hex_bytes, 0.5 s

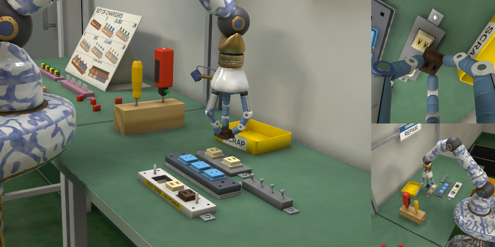R 109 385 1278, -2 100 0, 86 2 52, 31, tips 0 -24 147, 21 12 146, -20 11 146. Base. Camera 467, 1 28 96, 100 -3 0

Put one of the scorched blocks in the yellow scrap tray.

9E0D0D801800800800E248008237F57D87E77E78247F07E7800800800
